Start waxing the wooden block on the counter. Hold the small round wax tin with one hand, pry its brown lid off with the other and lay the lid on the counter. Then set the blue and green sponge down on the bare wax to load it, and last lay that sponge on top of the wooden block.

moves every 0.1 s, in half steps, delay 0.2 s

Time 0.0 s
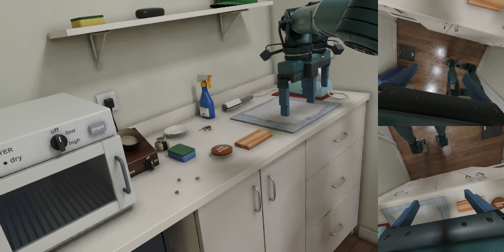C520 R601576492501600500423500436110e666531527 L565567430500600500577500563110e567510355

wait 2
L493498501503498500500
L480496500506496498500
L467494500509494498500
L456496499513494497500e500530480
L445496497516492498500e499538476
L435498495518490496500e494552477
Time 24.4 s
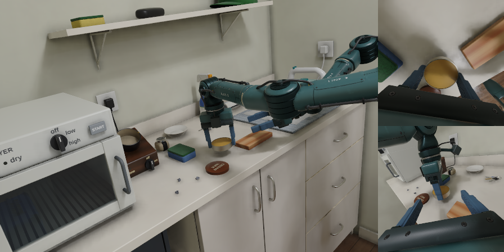C520 R544596485404526506506500600094e653549516 L515615485505600499598495482075e554557423

R605498489 L500512500
R610500488e552490543
R607500488e547490537
R603500488
R587500491
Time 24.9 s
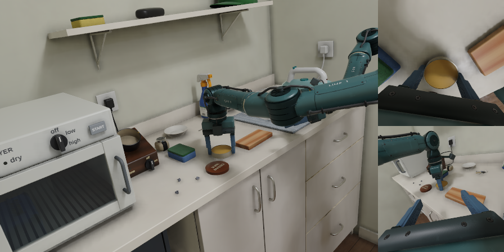C520 R571595482404526506506500600094e666546529 L515620485500600500598500482075e554560421

R561500493
R535500496
hold
R502502499
hold
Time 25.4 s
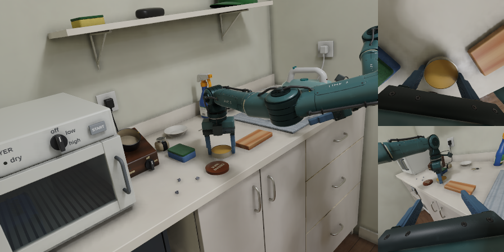C520 R588594480404526506506500600094e675545535 L515620485500600500598500482075e553561421

hold
R500500500
L500502500500500500515
hold
hold
hold
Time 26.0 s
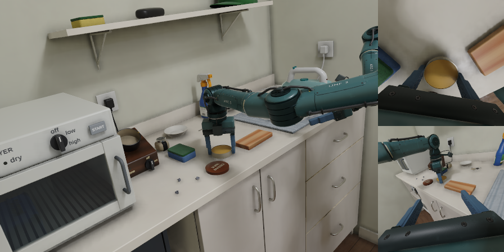C520 R588594480404526506506500600094e675545535 L515620485500600500598500482079e554561421

L500496500
L500490500
L498478501
L496464501504494499500e494478492
L488452501509486498500
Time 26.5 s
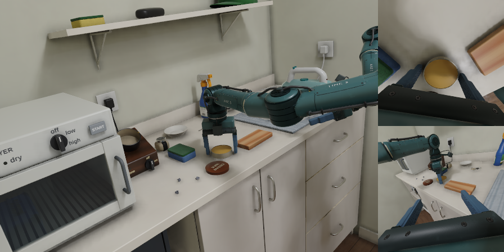C520 R588594480404526506506500600094e675545535 L515620485500600500598500482090e553560421

L474454505517476499500
L460462511523466500500
L446476509528458501500
L437484511530454502500
L433490509529454505500
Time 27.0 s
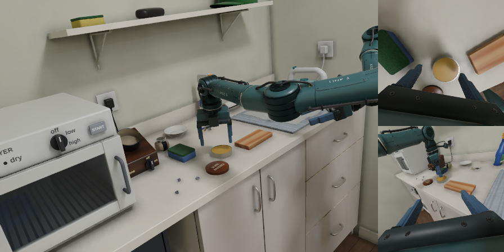C520 R588594480404526506506500600094e675545535 L510609486500599511600501498090e552556418

L430492511529454508500
L429494510529454511500
L431494509528454513500
L429492507527456515500
L435492505525460516500
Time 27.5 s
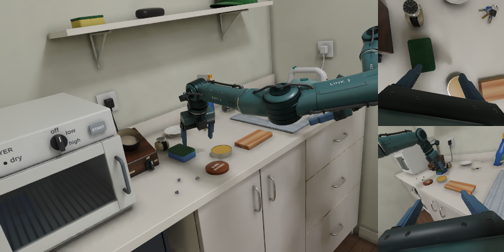C520 R588594480404526506506500600094e675545535 L492606489485593534592500539090e551557415

L451494505518468514500
L467494503512478509500
L484496502505490503500
hold
hold
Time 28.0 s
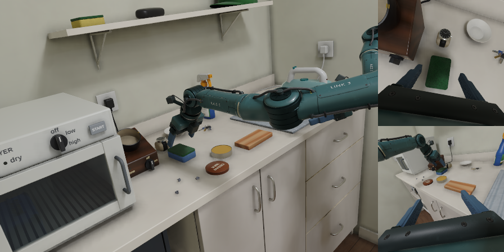C520 R588594480404526506506500600094e675545535 L478605490463583542575500566090e551559413

hold
L500510500500500500494
L500518500
L500532500
L501540502
L501546502498498501500
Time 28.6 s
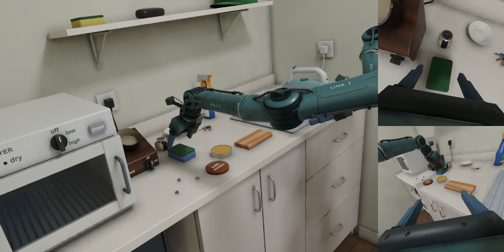C520 R588594480404526506506500600094e675545535 L477606491462582543574500567084e551560414

L501544502
L500534500
L500522500
L500512500
hold
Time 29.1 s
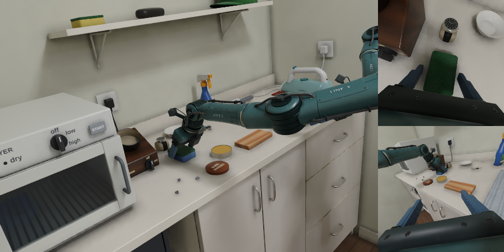C520 R588594480404526506506500600094e675545535 L478617491461582542574500568084e553564416

hold
L500498500500500500471
hold
hold
hold
